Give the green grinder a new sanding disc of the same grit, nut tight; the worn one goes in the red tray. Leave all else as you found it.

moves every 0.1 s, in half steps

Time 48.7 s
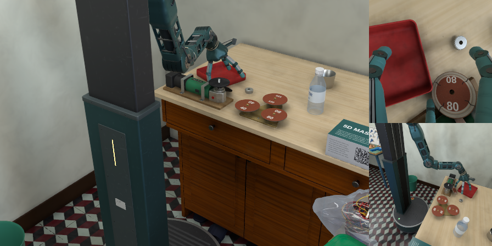C531 R541737745538592495485501401148t500416653i572542653m428542653e490683670

R529500478
R529500478
R530502476
R530502476
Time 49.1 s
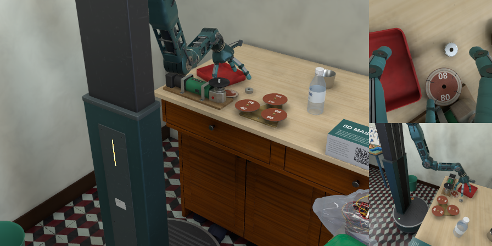C531 R547737740538592495485501401148t500416653i572542653m428542653e491683667

R530504474
R530502476
R528504475
R528504475
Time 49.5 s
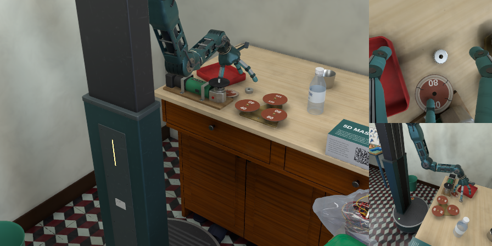C531 R553737735538592495485501401148t500416653i572542653m428542653e493684665

R528504473
R528504473
R528504473
R526506473
